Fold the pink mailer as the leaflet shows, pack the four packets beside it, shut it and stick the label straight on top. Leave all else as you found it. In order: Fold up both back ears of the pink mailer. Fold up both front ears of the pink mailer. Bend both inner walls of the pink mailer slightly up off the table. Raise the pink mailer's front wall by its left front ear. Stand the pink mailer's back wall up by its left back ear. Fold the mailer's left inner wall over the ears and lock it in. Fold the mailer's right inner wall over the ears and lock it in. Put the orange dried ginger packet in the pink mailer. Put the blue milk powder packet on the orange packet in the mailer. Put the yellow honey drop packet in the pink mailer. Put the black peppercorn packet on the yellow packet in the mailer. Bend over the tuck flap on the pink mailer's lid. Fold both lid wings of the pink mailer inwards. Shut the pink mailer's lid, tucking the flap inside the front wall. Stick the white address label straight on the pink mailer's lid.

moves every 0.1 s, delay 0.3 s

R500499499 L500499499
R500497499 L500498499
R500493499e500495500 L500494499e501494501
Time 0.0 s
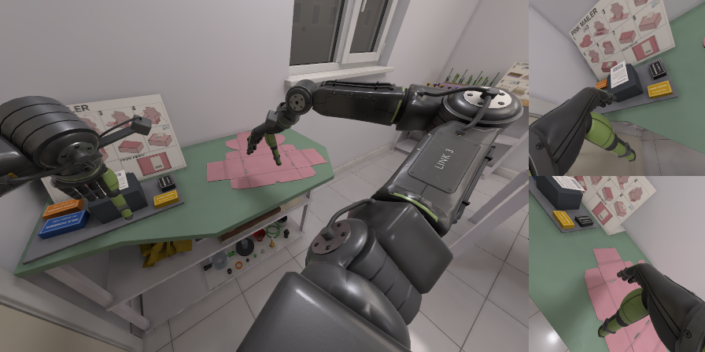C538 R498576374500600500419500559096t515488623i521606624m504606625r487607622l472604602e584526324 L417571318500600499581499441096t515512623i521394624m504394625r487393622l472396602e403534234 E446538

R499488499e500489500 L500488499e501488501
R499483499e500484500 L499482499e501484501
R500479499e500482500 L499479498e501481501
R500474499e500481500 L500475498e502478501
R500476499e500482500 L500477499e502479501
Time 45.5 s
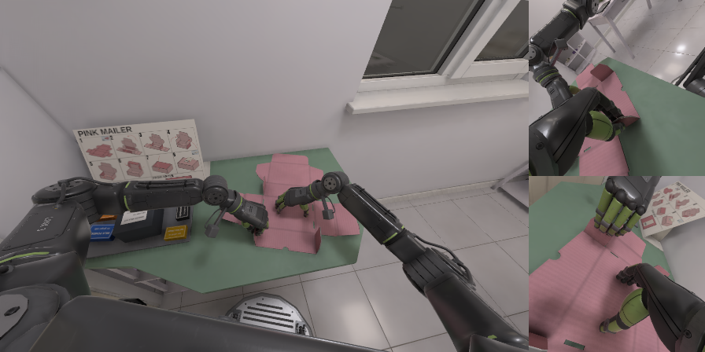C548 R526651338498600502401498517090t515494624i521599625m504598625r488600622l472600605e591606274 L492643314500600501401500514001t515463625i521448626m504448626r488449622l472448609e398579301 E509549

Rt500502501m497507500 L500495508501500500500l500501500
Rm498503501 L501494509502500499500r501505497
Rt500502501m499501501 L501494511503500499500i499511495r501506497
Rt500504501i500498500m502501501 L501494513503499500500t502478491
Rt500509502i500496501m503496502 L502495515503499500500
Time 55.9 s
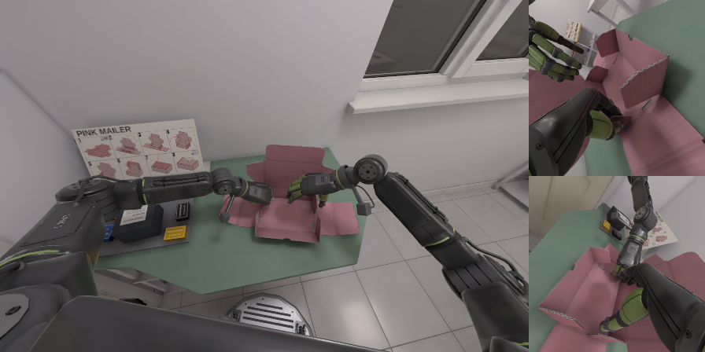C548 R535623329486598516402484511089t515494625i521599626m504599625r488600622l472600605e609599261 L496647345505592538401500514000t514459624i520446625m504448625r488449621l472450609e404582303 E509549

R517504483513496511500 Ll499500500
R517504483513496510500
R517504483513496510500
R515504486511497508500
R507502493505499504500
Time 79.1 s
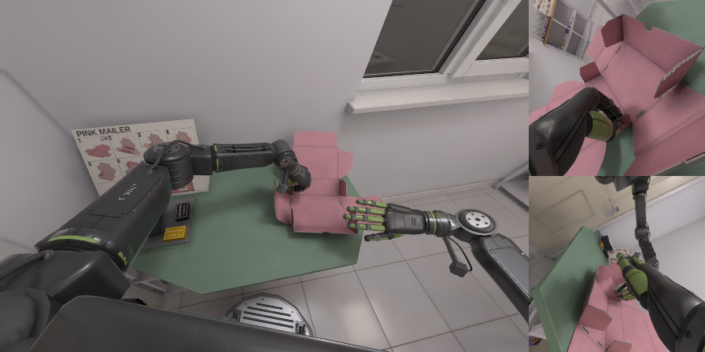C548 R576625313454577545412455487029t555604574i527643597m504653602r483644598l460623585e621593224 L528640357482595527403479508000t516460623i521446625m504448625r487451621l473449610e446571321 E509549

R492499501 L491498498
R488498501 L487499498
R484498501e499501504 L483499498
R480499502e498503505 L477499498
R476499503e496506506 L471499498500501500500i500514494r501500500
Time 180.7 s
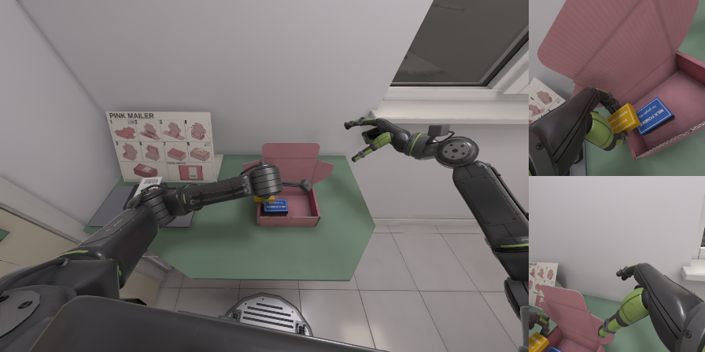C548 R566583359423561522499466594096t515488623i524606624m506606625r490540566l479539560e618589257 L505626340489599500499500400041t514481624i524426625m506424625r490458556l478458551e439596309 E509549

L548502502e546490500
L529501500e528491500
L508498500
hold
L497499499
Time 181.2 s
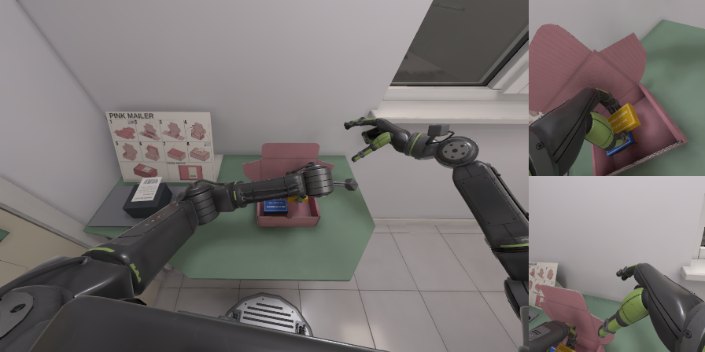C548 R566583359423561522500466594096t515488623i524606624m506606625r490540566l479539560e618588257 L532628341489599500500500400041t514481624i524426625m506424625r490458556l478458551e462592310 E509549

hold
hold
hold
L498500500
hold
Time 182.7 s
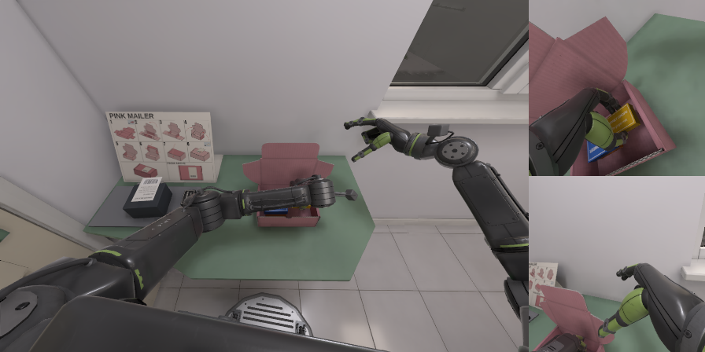C548 R566583360423561522499466594096t515488623i524606624m506606625r490540566l479539560e618589257 L533644342489599499500500400041t515480624i524426625m506424625r490457556l478458551e462598305 E509549

hold
hold
L498502500
hold
Lt501493499i500505499m500501500
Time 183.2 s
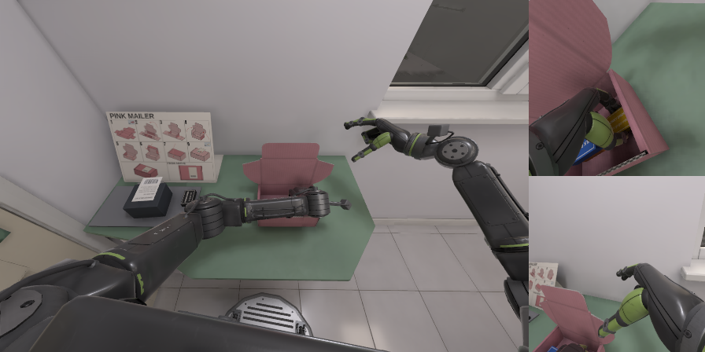C548 R566583360423561522500466594096t515488623i524606624m506606625r490540566l479539560e618589257 L533651342490599500500500400041t515481624i523426625m506424625r490457556l478458551e462600304 E509549

Lt500499500i500499500m500499500
Lt500502500i500498500m500498500
Lt500504500i500496500m500495500
Lt500504500i500495500
Lm500498500
Li500495500
Lm500501500
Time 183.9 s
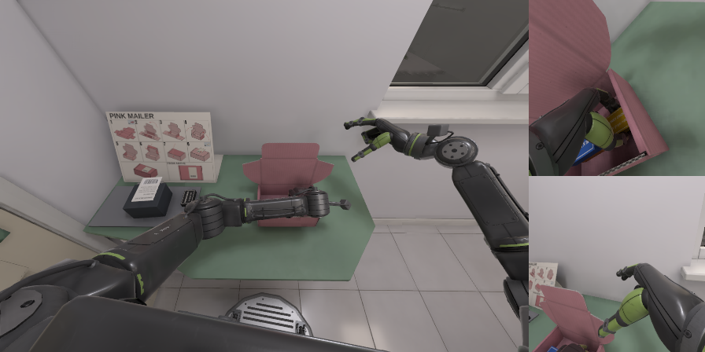C548 R566583360423561522499466594096t515488623i524606624m506606625r490540566l479539560e618589257 L533652342490599500500500400047t515484624i523424625m506421625r490457556l478458551e462600304 E509549

L499489499i500496501
L499470499
L499453499t500501500i500499500r500502504l500501502
L499447499i500501500m500499501l500502505e502480514
L489454498r500502507l500501504
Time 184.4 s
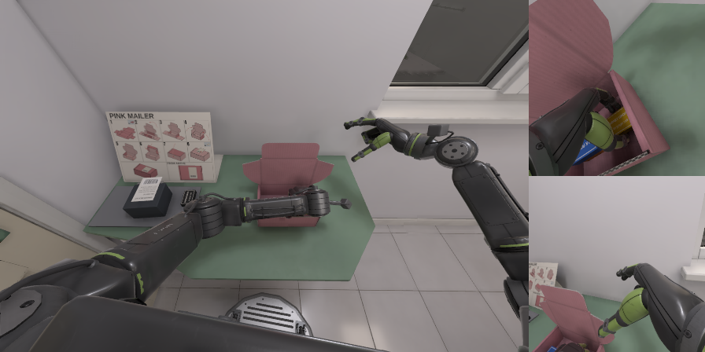C548 R566583360423561522499466594096t515488623i524606624m506606625r490540566l479539560e618589257 L533646342490599500500500400052t515486624i523418626m506420625r490457556l478458551e461599305 E509549

L473467498500500500500
L458481498500500499500r500501504l500500502
L449490497r500500502
L446495496500499499500r500500502e450502499
L446496496r500500502l501500502
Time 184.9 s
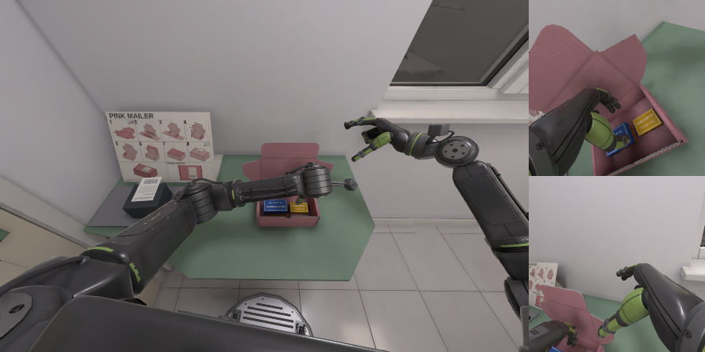C548 R566583360423561522500466594096t515488623i524606624m506606625r490540566l479539560e617588257 L523626341491600500500500400053t515487624i523419626m506419626r490460563l478460556e452593311 E509549

L447496496499499499500
L447497496
L446497497500500499500l500501501e446494485
L446496498500500499500e445489482
L446497500500499499500e448487478
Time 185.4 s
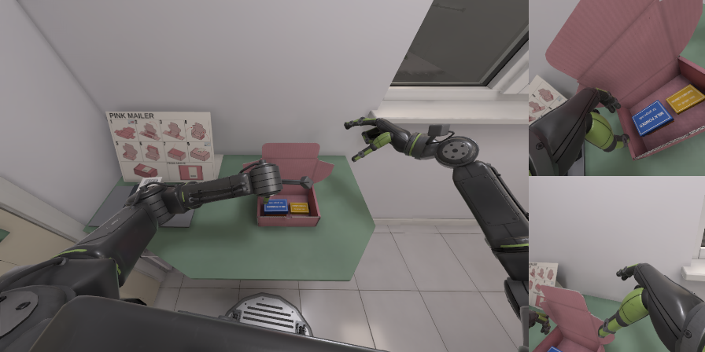C548 R566583359423561522500466594096t515488623i524606624m506606625r490540566l479539560e618589257 L494623339493600500501500400053t515487624i523419626m506419626r490460566l479460559e424594307 E509549

L446498502500499499500e449485473
L447500505499499498500e451482470
L448501509e455479469
L448502511500499499500e460476469
L449503513500499498500e465474469
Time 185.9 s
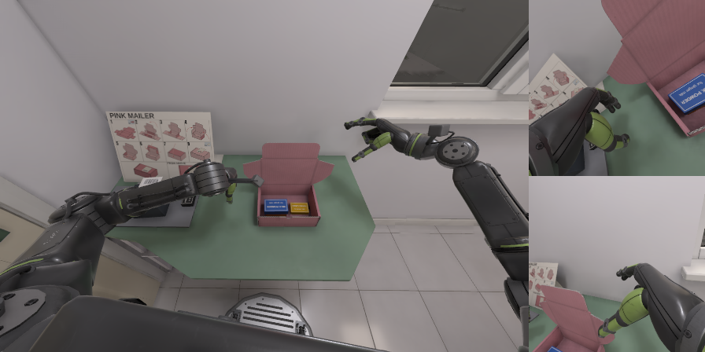C548 R566583360423561522500466594096t515488623i524606624m506606625r490540566l479539560e618589257 L465623340495600500502500400053t515487624i523419626m506419626r490460566l478461559e395587293 E509549

L449504514e471474471
L450503515501499499500
L451503515501499498500
L451503514
L462502510500500499500
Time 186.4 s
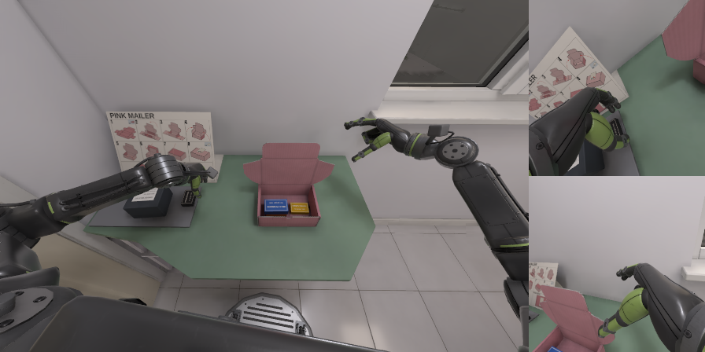C548 R566583360424561522499466594096t515488623i524606624m506606625r490540566l479539560e618589257 L438625348498600500504500400053t515487624i523419626m506419626r490460566l478461559e378573277 E509549

L481500505
hold
L500499500
hold
hold
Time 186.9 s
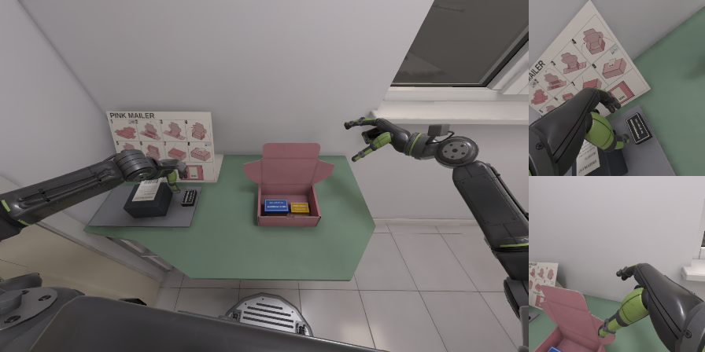C548 R566583360424561522499466594096t515488623i524606624m506606625r490540566l479539560e619589257 L422626353500600500504500400053t515487624i523419626m506419626r490460566l478461559e373566270 E509549

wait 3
L501499498
hold
L501499499
hold
hold
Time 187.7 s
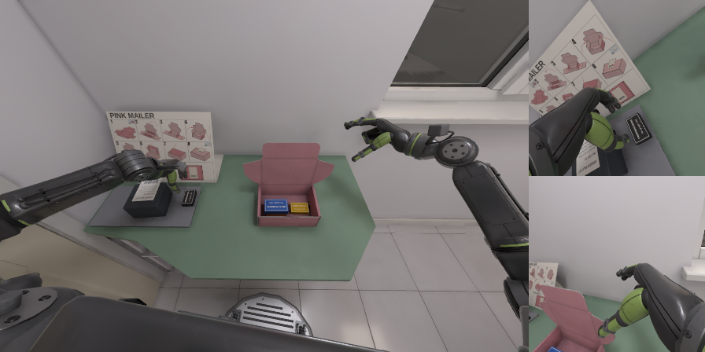C548 R566583360424561522499466594096t515488623i524606624m506606625r490540566l479539560e618589257 L422626353500600500504500400053t515487624i523419626m506419626r490460566l478461559e373566270 E509549

L500506499t500506500i500495500m500494500
L500513499t500517500i500484500m500483500
L500516499
L500516499
L500515499
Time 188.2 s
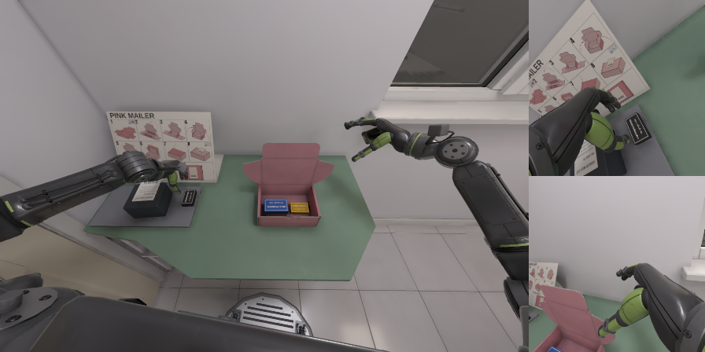C548 R566583360424561522499466594096t515488623i524606624m506606625r490540566l479539560e618589257 L422629353500600500504500400065t514493625i523413626m506413626r490460566l478461559e373567271 E509549

L500515499500499500500
L500515499
L500514499
L500514499
L501514499
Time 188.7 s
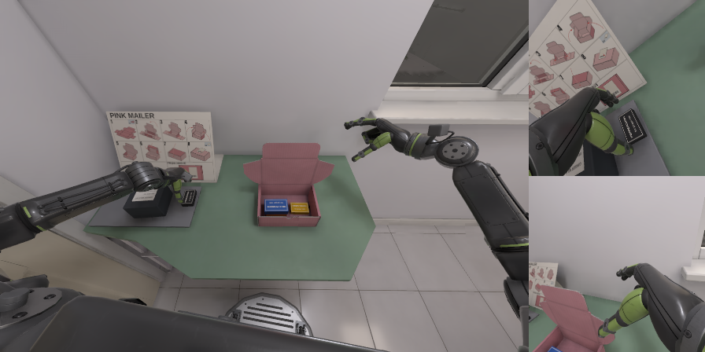C548 R566583360424561522499466594096t515488623i524606624m506606625r490540566l479539560e618589257 L422638353500600500505500400086t514504624i523403626m506402626r490460566l478461559e375571271 E509549

L500512499
L500509499
L501508499
L500507499
L500506500
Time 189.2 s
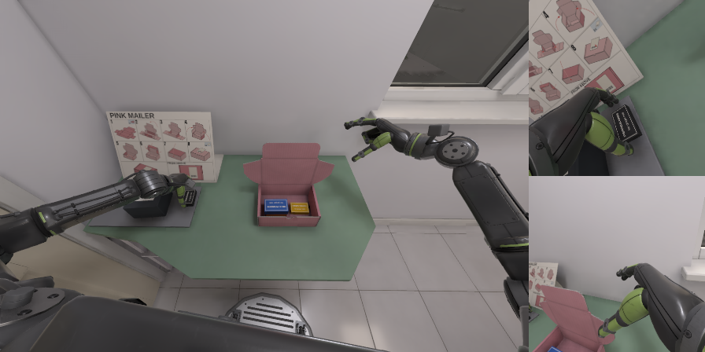C548 R566583360424561522499466594096t515488623i524606624m506606625r490540566l479539560e618589257 L422646353500600500505500400086t514504624i523403626m506402626r490460566l478461559e376574272 E509549

L500506500
hold
hold
hold
Lt501495500i500504500m500504500
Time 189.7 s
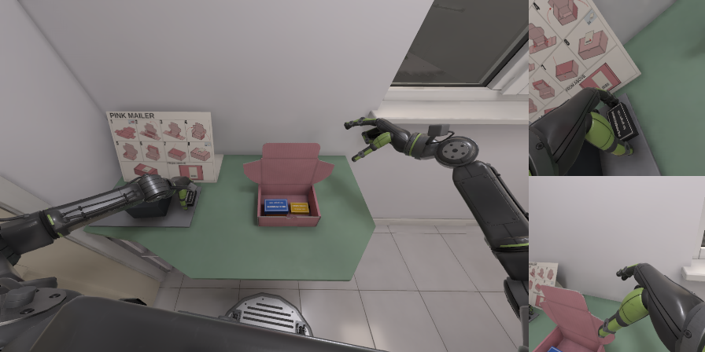C548 R566583360424561522499466594096t515488623i524606624m506606625r490540566l479539560e618589257 L422650353500600500505500400086t514504624i523403626m506402626r490460566l478461559e377576272 E509549

L500499499
Lt500495500m500504500
Lt500495500i500503500m500505500
Lt500495500i500503500
Li500504500m500505500
Lt500496500i500503500m500505500
Lt500496500i500504500m500505500
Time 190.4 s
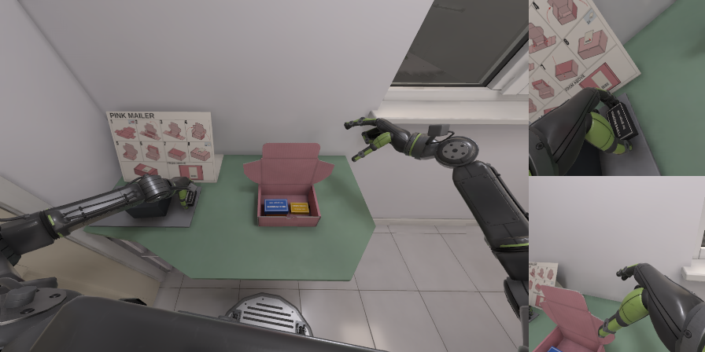C548 R566583360424561522499466594096t515488623i524606624m506606625r490540566l479539560e618589257 L422650353500600500505500400074t515497624i523408626m506408626r490460566l478461559e377576272 E509549

Lt500501500m501500500
Lt499500500i500499500m501500500
Lt500494500i500501500m500503499
Lt500487500i500503500m500506499r500500497l501499498
Lt501484500i500507500m500508499
Lr500500497l501499497
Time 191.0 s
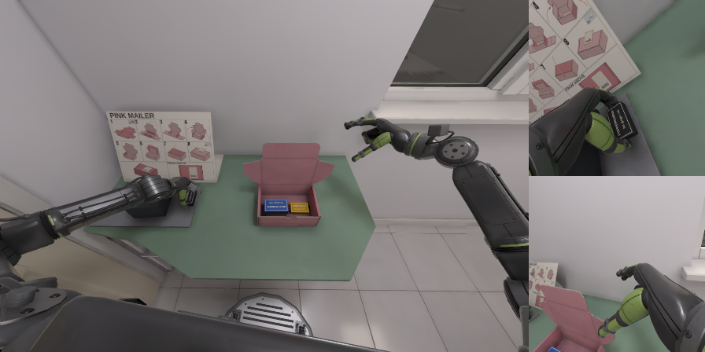C548 R566583360424561522499466594096t515488623i524606624m506606625r490540566l479539560e618589257 L422650353500600500505500400069t515495624i523411626m507412626r490460566l478461559e377576272 E509549

L500489499t501485499i500507500m500509499r500500497
L500473499r500500497l500500498
L502458498r500500497l500500498
L504451497r500500497l500500498
L513455494
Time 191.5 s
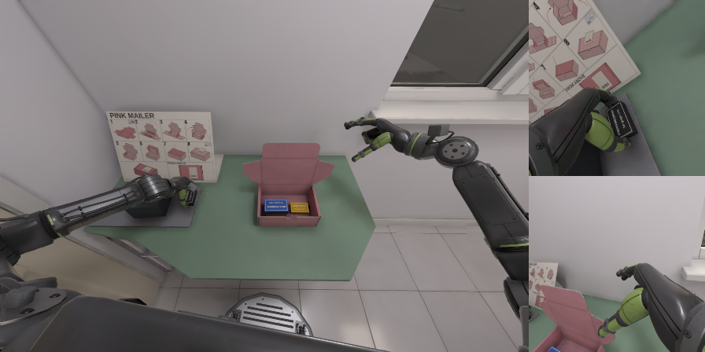C548 R566583360424561522499466594096t515488623i524606624m506606625r490540566l479539560e619589257 L422646353500600500505500400066t515493625i524412626m507412625r490460562l479460556e376574272 E509549

L529467490500501500500i499507500r500499497l500499498e503498509
L541480487e508507516
L547490485e515517522
L550496484500501500500r499499499l500499498e520525524
L550498484
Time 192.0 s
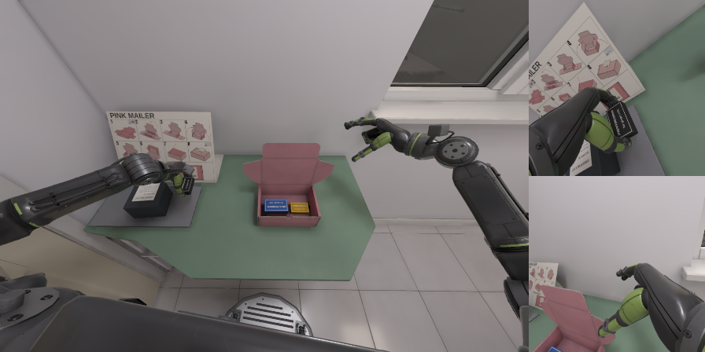C548 R566583360424561522499466594096t515488623i524606624m506606625r490540566l479539560e619589257 L431625350500600500504500400065t515493624i524412626m507413625r490460558l479459553e376570275 E509549

L549498484
L550499486500501500500r500498499
L551500488
L551500491e543522529
L551500494500501500500e546517528
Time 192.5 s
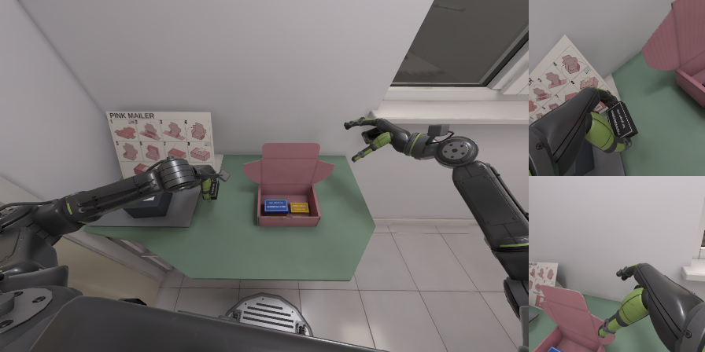C548 R566583360424561522499466594096t515488623i524606624m506606625r490540566l479539560e618589257 L458624342500600500503500400065t515493624i523412626m507413625r490458556l478458551e390585289 E509549

L551501497e549515525
L551502499e550513522
L552502500500501500500e551510519
L551502501e550507515
L550502501e549504512
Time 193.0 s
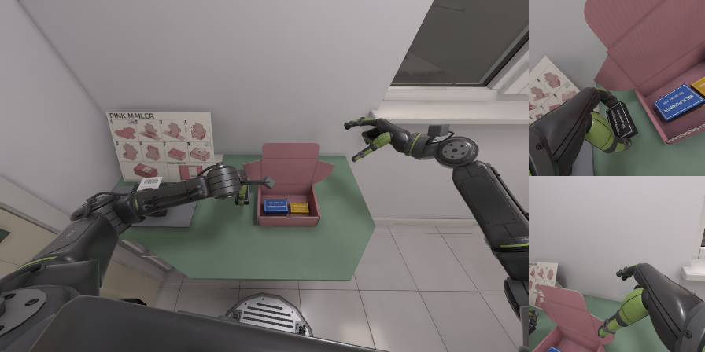C548 R566583360424561522499466594096t515488623i524606624m506606625r490540566l479539560e618589257 L486625339500600500502500400065t515493624i523412626m507413625r490457556l478458551e415594303 E509549

L551502501500501499500e549502509
L551502501e549500506
L550502501e548498503
L549502501e548496500
L538501500e538495499
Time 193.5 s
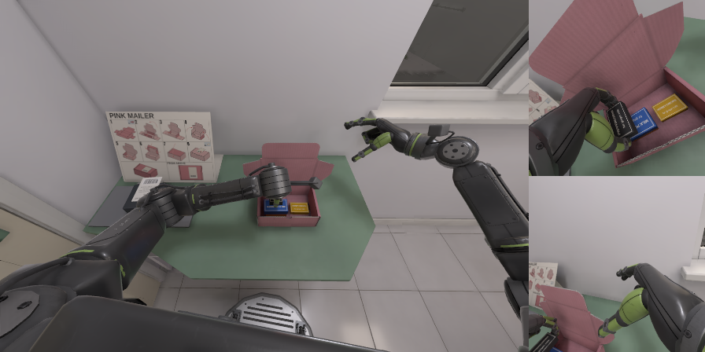C548 R566583359423561522499466594096t515488623i524606624m506606625r490540566l479539560e618589257 L515627340500600500500500400065t515493624i523412626m507413625r490457556l478458551e443596309 E509549

L517499499
L502499499
hold
hold
hold
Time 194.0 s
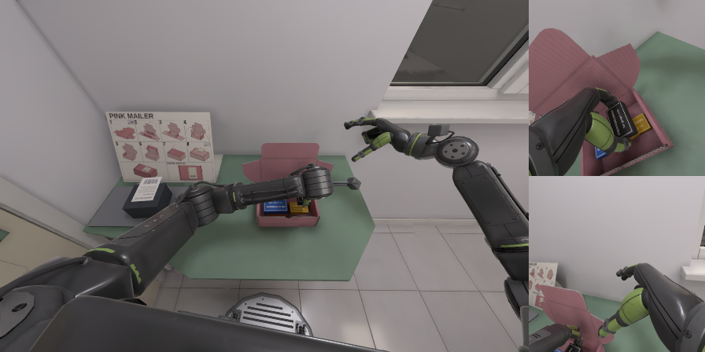C548 R566583359423561522500466594096t515488623i524606624m506606625r490540566l479539560e617588257 L533628340500600500500500400065t515493624i523412626m507413625r490457556l478458551e457594309 E509549

hold
L499499500
L498499500
hold
hold
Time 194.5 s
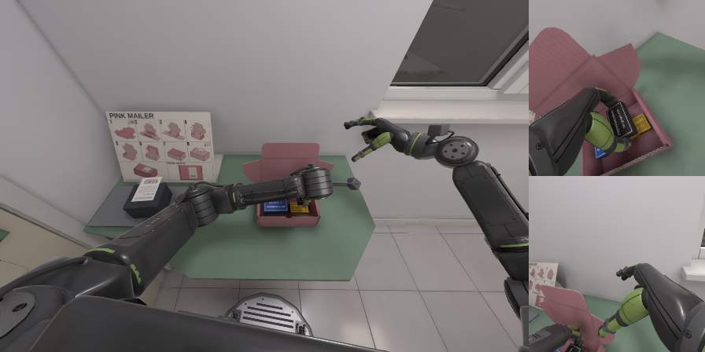C548 R566583360423561522499466594096t515488623i524606624m506606625r490540566l479539560e618589257 L533628340500600500500500400065t515493624i523412626m507413625r490457556l478458551e458595309 E509549

hold
L499516499
L499532499
L499536500
L499531500
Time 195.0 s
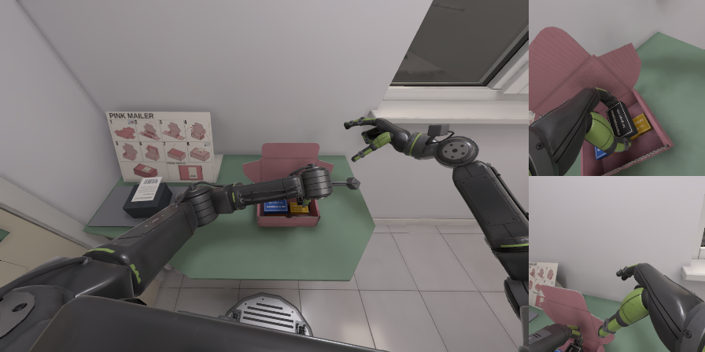C548 R566583360423561522499466594096t515488623i524606624m506606625r490540566l479539560e618589257 L533631341500600500500500400065t515493624i523412626m507413625r490457556l478458551e457596308 E509549

L499524499
L499515499
L499507499
hold
hold
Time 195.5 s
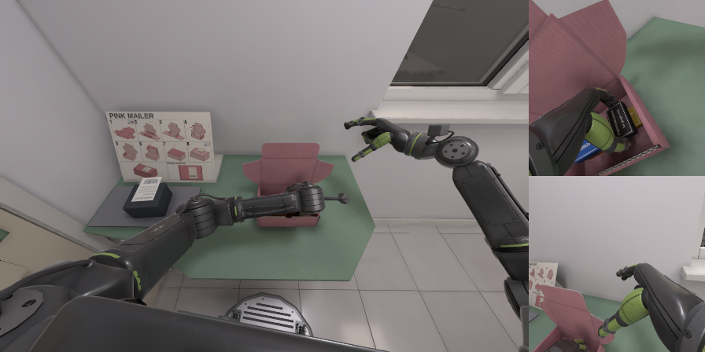C548 R566583360423561522499466594096t515488623i524606624m506606625r490540566l479539560e618589257 L533646341500600500500500400065t515493624i523412626m507413625r490457556l478458551e456601304 E509549

Lt500489500i500505500m500506500
Lt500496500i500502500m500502500
Lt500501500i500499500m500499500
Lt500503500i500497500m500497500
Lt500505500i500495500m500495500
Lt500506500i500494500m500495500r500502504l500502504
Lt500504500i500497500m500497500l500501503
Lr500502507l501502506
L499496499i500501500r500500504l501501503
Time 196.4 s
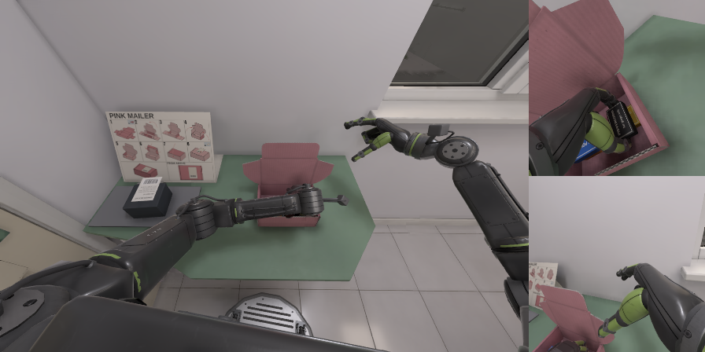C548 R566583360423561522499466594096t515488623i524606624m506606625r490540566l479539560e618589257 L533647341500600500500500400074t515497625i524408626m507408625r490457556l478458551e456602304 E509549

L499480499r500500504l500500502e501491507
L499462499r500500502l500500502e502484512
L499452499r500500502l501501502
L499453499r500500502l501501503
L499469499
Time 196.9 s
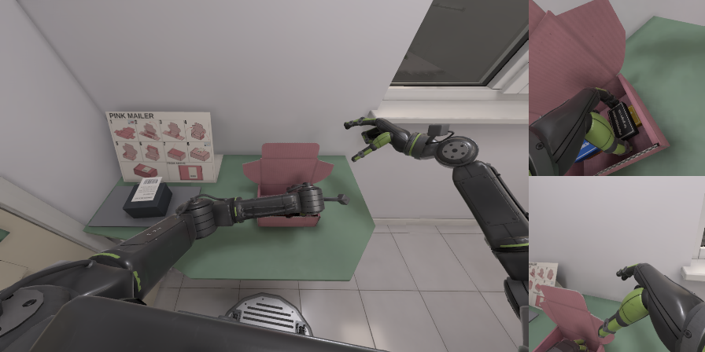C548 R566583360423561522499466594096t515488623i524606624m506606625r490540566l479539560e618588257 L533641341500600500500500400079t515500624i524407626m507407625r490459563l478460556e456598306 E509549

Lr500501501
hold
L499499499
Rt500505501i500492501m500494500 L498499498t500494500i500505500m500506500
R495498499t500512501i500485501m500488500 L494500496500500499500t500488500i500511500m500512500
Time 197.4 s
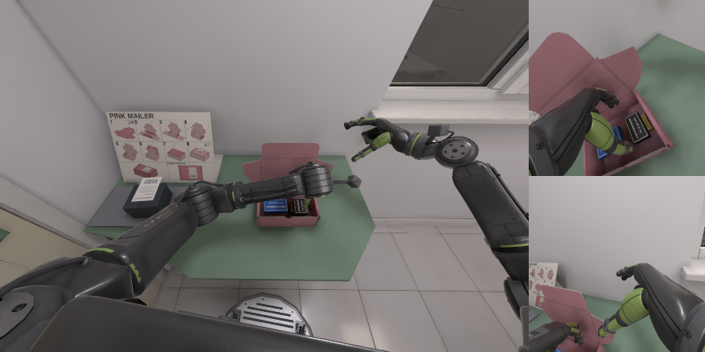C548 R566583360423561522499466594096t515488623i524606624m506606625r490540566l479539560e618589257 L533626341500600500500500400079t515500624i524407626m507407625r490460566l479461560e458594309 E509549

R492498499t500512501i500486501m500488500 L490501494500500497500i500511500m500512500
R490499499t500513500i500488500m500488500 L488501493500500496500t500489500i500511500m500512500
R490499499t500512500i500488500m500488500 L487501493500500496500t500490500i500511500m500512500
R491498499t500513500i500489500m500488500 L487501492500500496500t500490500i500510500m500505500
R491498499t500513500i500488500m500488500 L488501492500500496500t500497500i500506500m500505500
R491499499t500510500i500495500m500489500 L488501492500500496500t500497500i500503500
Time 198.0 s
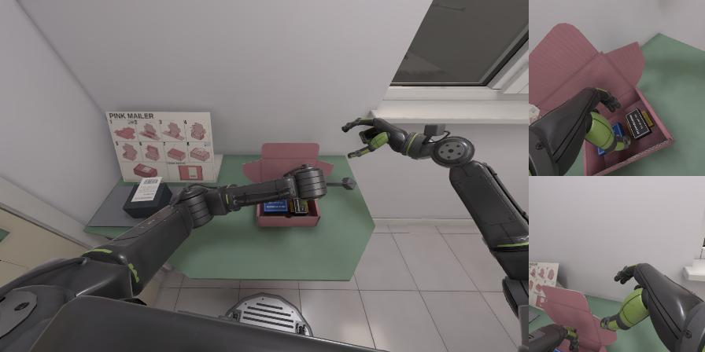C548 R563583360424561522499466594071t515503624i523588625m506591625r490540566l479539560e617589257 L529627338504600500500500400051t515487625i524420626m507421626r490460566l479461560e451597308 E509549

R491499500t500503500i500495500m500495500 L488501492500500496500t500500499m500502500
R490499500t500502500i500498500m500496500 L488501492500500496500t500494499i500504499m499503499r500500499l500500499
R490499499m500499500 L488502493500500496500t500498500i500501500r500499500l500499500e484502497
R491498499t500509499i500495499m500495499r500501498l500501498 L488501493500500496500t500494499i500503499m500504499r500500499l500499499
R491498499t500503500i500498500m500499500r500500499l501500500 L488501492500500497500t500501500i500498500m500499500r500500501l500500501
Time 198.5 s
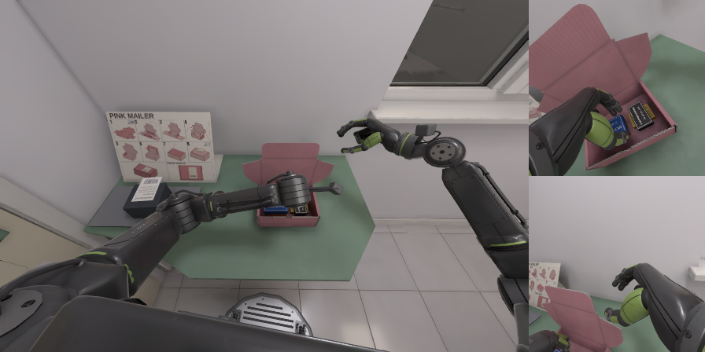C548 R559583360423561522500466594043t515517624i523575625m506576625r490540566l479539560e616589259 L523628334512599500500500400037t515480624i524429626m507428626r490460566l479461560e443601305 E509549

R491499499t499500500i500501500m501500500r500500501e500498502 L488502492500500497500
R491499499t500497500r500500501l500500501 L488501493500500496500
R491498499t500498500 L488501493500500496500
R490499499m500501500 L488502492500500496500
R491499499 L488502492500500496500
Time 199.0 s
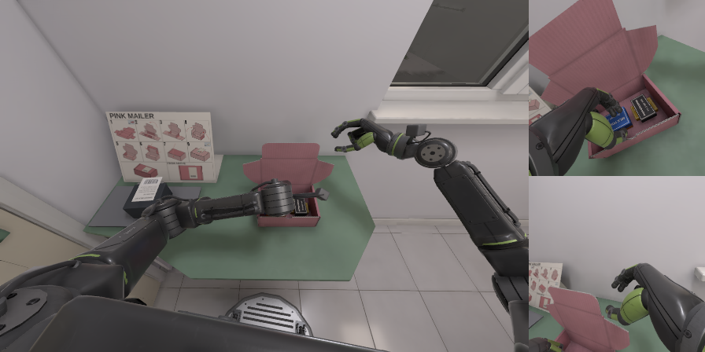C548 R555583360423561522500466594037t515521624i523573625m506573625r490540566l479539559e616589260 L518629331519598500500500400033t515477624i524429625m506429625r490460566l479461560e434603303 E509549

R491499499 L488501493500500496500
R491498499 L488501493500500496500
R491499500 L488501492500500496500
R491499499 L488501492500500496500
R490499499 L488502492500500496500
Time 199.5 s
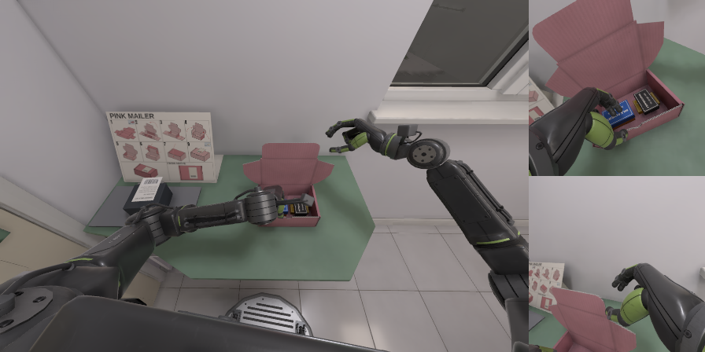C548 R550583360423561522500466594040t515519624i523574625m507575625r490540566l478539560e615590261 L512630327526597500500500400034t515478624i524429625m506429625r490460566l479461560e424605298 E509549

R491498499 L488502493500500496500
R492498499 L489501493500500497500
R494499499 L493500495500500498500
hold
hold
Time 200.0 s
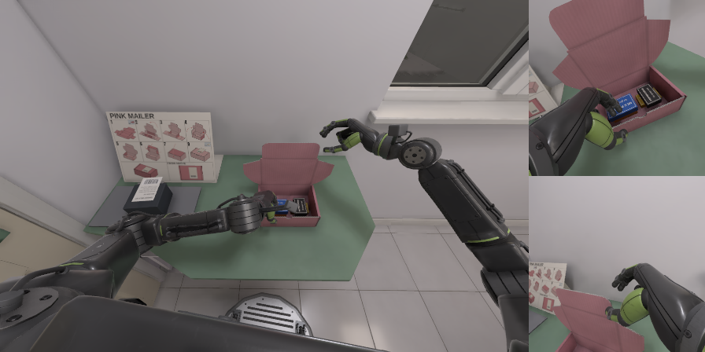C548 R546583360424561522500466594040t515519624i523574625m507575625r490540566l478539560e614590263 L506631323533594500500500400034t515478624i524429625m506429625r490460566l479461560e415606293 E509549

hold
R492507499t500505500i500495500m500495500 L499510500t500496500i500504500m500504500
R485515499 L499519501
R485515499i500495500m500495500 L498518501i500504500m500504500e496502496
R490510499t500504500i500495500m500495500 L499510501t500497500i500504500m500504500
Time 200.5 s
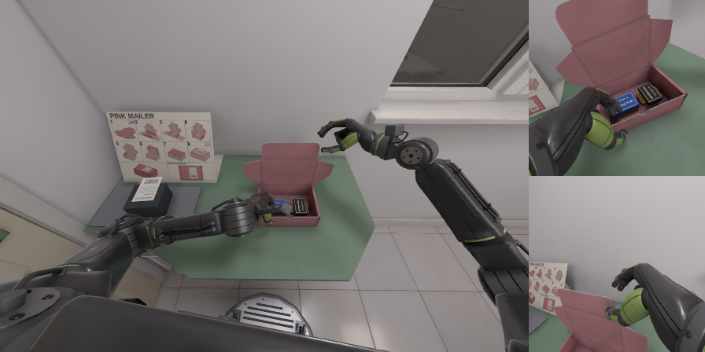C548 R544585360424561522500466594038t515520624i523573625m507574625r490540566l478539560e613591263 L505633323534594500500500400033t515477624i524429625m506429625r490460566l479461560e414606291 E509549

R495504498502501500500i500495500m500495500 L500504500i500504500m500504500
R499500498504501500500t500503500i500495500m500495500 L500500501t499498500i500504500m500504500
R500499498505500500500t500504500i500495500m500495500 Lt499497500i500504500m500504500
R500499499505500500500t500504500i500495500m500495500 L499499502i500504500m500504500
R499499499505500500500t500504500i500495500m500495500 Lt500497500i500504500m500504500
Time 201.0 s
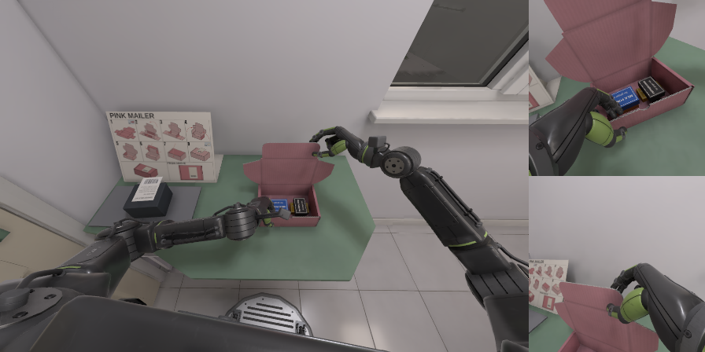C548 R540590360424560524500463593023t515526624i523565625m506565625r490540566l478539560e611595262 L505639323534594500500500400021t515472624i524436625m506436625r490460566l479461560e413607290 E509549

R499499499504500500500t500504500i500495500m500495500 Lt500497500i500504500m500504500
R499499499504500500500t500504500i500495500m500495500 Lt500497500i500504500m500504500
R499500499506500500500t500504500i500495500m500495500 Lt500497500i500504500m500504500
R499500496511500500500t500504500i500494500m500495500 Lt500497500i500505500m500504500
R499501493516499500500t500504500i500494500m500495500 Lt500497500i500505500m500504500
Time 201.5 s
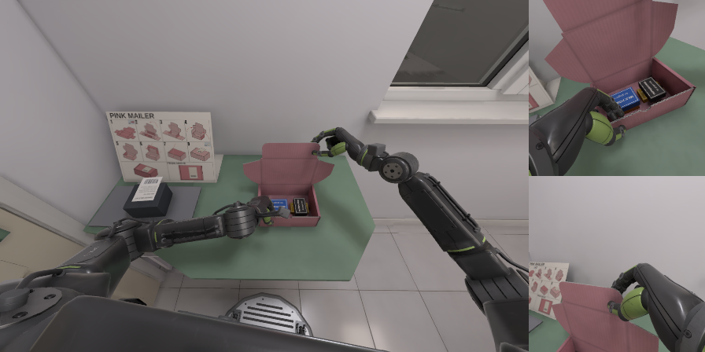C548 R540589360424558529500455590010t515532624i524558626m506558625r490540566l478539560e611596261 L505639324534594500500500400011t515468624i524442625m506442625r490460566l479461560e413607290 E509549

R499502492518499500500t500504499i499497499m500498499 Lt500497500i500505500m500504500
R498503492518500500500t501514495i498492496m499496497r500500498l501500498 Lt500499500i500501500m500501500
R498504494517500500500t501523491i496487494m499492495r500500497 Lt501492497i498504497m500504497r500500498l500500498
R498505495517500500500t501524490i497485493m499492495l501500497 Lt502484494i497508496m500507495r500500497l501500497
R498505495518500500500i497483493m499493497r500500497 Lt503479491i497511495m499510494
